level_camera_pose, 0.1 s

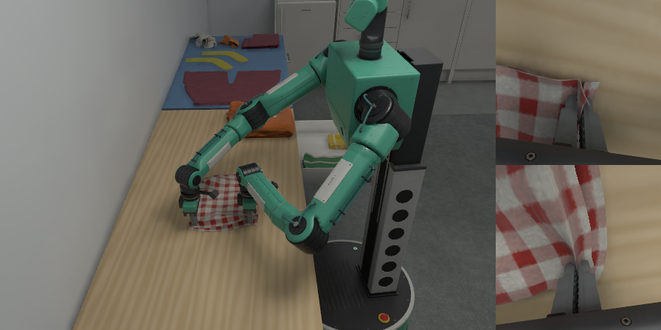R -232 1099 1234, 1 100 0, -4 0 -100, 3. L -22 1100 1244, -1 100 1, -2 1 -100, 4. Base. Camera 1896, -2 57 82, 100 3 0
R442775559501600500496500400003 L495775561499600501498501400004 B500500500

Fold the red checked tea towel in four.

R442774559501600499496499400002 L495774561499600501498501400001
